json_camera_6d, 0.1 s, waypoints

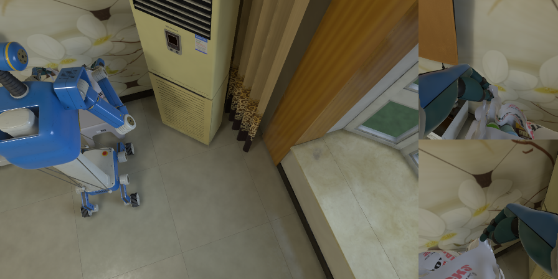R -749 -476 1709, -73 -3 68, 39 -84 38, 0, tips 7 52 120, 19 32 117, 2 60 130. L -1017 -435 1681, 40 -32 86, 83 51 -20, 0, tips 13 -48 124, 23 -49 125, 4 -46 125. Base. Camera 2406, 3 -40 -91
{"right": {"position": [-0.749, -0.476, 1.709], "rotation": [-0.563, -0.546, -0.621, 0.390, -0.837, 0.383], "gripper": 0.000, "thumb": [0.007, 0.052, 0.120], "index": [0.019, 0.032, 0.117], "middle": [0.002, 0.060, 0.130]}, "left": {"position": [-1.017, -0.435, 1.681], "rotation": [0.377, -0.795, -0.475, 0.833, 0.515, -0.201], "gripper": 0.000, "thumb": [0.013, -0.048, 0.124], "index": [0.023, -0.049, 0.125], "middle": [0.004, -0.046, 0.125]}, "base": [0.000, 0.000, 0.000]}

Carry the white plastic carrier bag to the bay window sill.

{"right": {"position": [-0.749, -0.474, 1.706], "rotation": [-0.562, -0.546, -0.621, 0.390, -0.838, 0.382], "gripper": 0.000, "thumb": [0.020, 0.081, 0.102], "index": [0.018, 0.024, 0.111], "middle": [0.005, 0.036, 0.117]}, "left": {"position": [-1.017, -0.432, 1.679], "rotation": [0.379, -0.796, -0.472, 0.833, 0.515, -0.201], "gripper": 0.001, "thumb": [0.021, -0.085, 0.102], "index": [0.017, -0.021, 0.109], "middle": [0.006, -0.033, 0.117]}, "base": [-0.060, -0.050, -0.102]}
